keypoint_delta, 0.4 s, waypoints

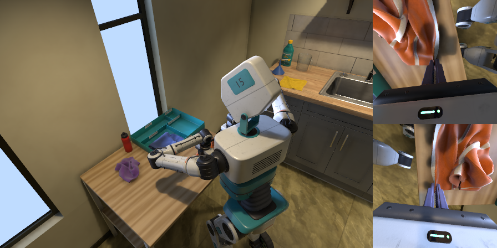R 213 1100 1119, -5 100 5, -68 -8 73, 6. L 40 1100 972, -4 100 6, 62 7 -79, 6. Base. Camera 1132, -4 62 79, 100 7 0

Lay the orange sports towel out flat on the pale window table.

R504432495484501519483493528 L498432502480498525487494516 B500500500
